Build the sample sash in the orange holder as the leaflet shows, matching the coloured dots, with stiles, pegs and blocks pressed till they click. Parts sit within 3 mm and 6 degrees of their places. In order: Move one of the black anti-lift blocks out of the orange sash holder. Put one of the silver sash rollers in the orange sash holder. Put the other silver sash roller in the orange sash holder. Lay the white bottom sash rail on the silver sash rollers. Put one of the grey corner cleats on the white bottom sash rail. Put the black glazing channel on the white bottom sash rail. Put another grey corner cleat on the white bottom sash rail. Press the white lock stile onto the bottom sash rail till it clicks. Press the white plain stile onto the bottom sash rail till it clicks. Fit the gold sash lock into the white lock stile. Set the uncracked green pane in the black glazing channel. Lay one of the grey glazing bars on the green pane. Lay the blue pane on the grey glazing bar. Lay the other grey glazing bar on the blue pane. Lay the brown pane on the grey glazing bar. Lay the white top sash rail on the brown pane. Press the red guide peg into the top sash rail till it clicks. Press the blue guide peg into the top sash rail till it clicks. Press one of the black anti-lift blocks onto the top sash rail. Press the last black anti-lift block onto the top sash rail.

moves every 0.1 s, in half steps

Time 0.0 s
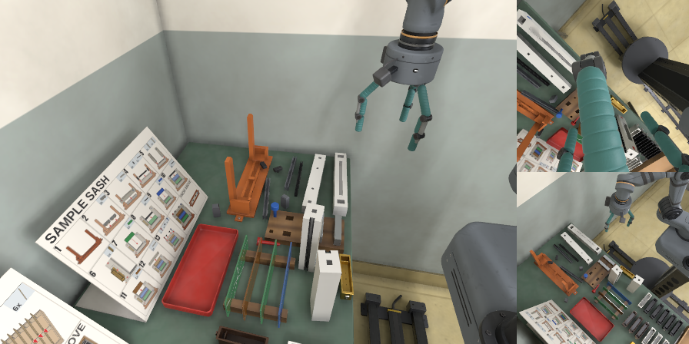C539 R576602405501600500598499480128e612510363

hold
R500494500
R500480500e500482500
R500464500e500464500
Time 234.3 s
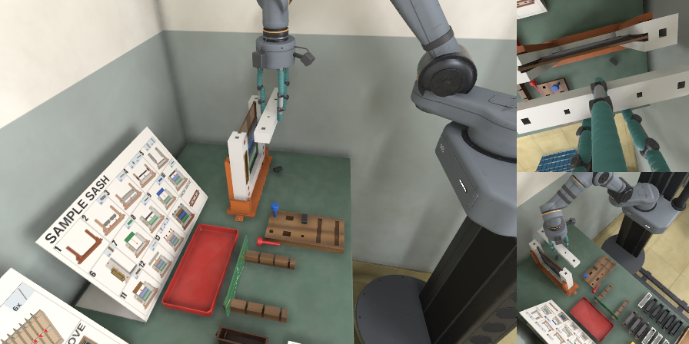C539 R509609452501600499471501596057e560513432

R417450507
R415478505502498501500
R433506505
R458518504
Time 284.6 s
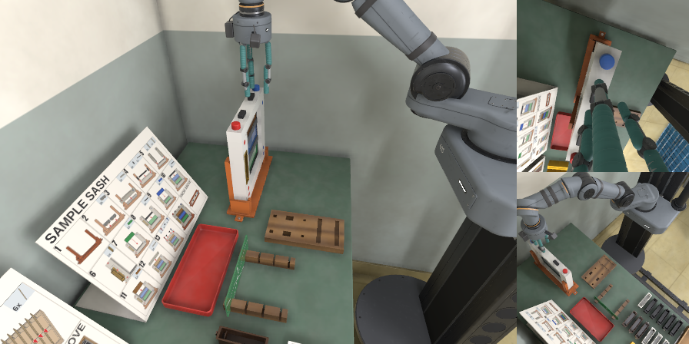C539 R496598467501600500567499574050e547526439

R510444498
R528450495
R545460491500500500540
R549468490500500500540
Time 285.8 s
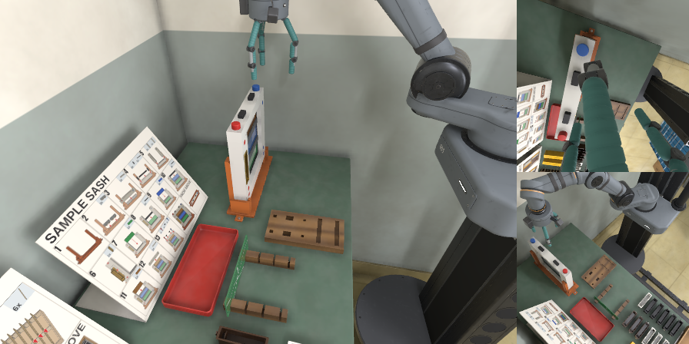C539 R506585465501600499567500574110e557516436

hold
hold
hold
hold
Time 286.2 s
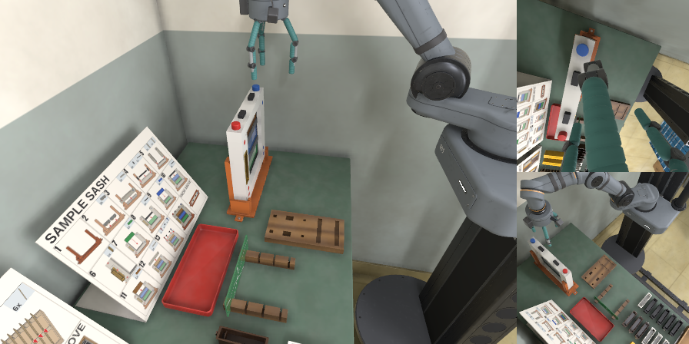C539 R506585465501600499567500574110e557516436

hold
hold
hold
hold
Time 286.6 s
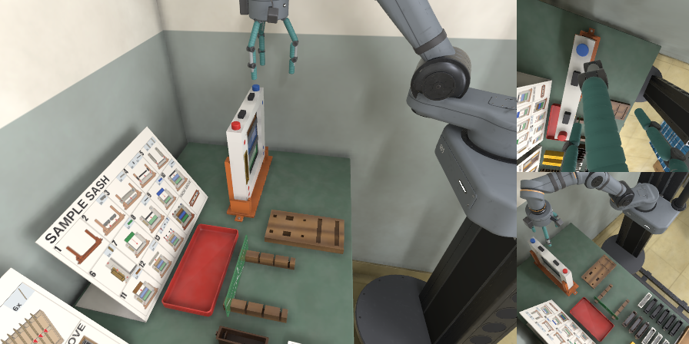C539 R506585465501600499567500574110e557516436

done
